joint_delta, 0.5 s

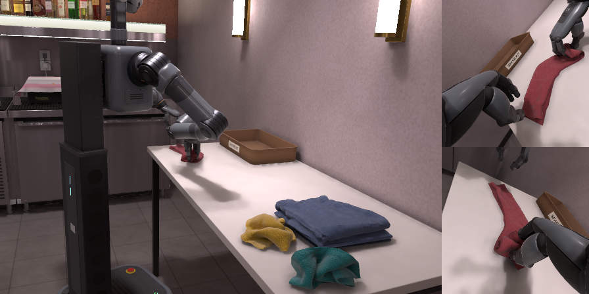R joints 33 41 -80 114 6 -57 63, 424 20 823, -1 0 -100, 84 54 -1, 2, tips 17 39 122, 24 58 125, 6 58 124, -13 53 121. L joints 17 85 -46 121 71 -26 -1, 499 268 909, 6 -6 -100, -73 68 -8, 28, tips 17 -25 124, 26 -69 125, 6 -69 124, -15 -69 121. Torso joints 725. Base. Camera -701 -1486 1367, 64 73 -25, 76 -65 4

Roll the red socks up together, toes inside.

R618455509464768392410498t502512495i499491497m500497499r500500500 L499500500501497501502501t500500500i500500500m500500500r500500500
